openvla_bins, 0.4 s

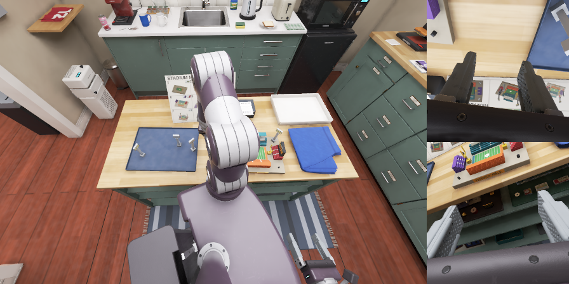R 325 350 572, -7 -59 81, 98 11 17, 94. L -18 -42 843, 3 23 97, -99 -10 6, 53. Base. Head 67 60. Camera 862, 0 -51 -86

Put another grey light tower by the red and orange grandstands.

128 128 128 128 128 128 255 79 131 125 154 178 193 135 128 128 128 128 128
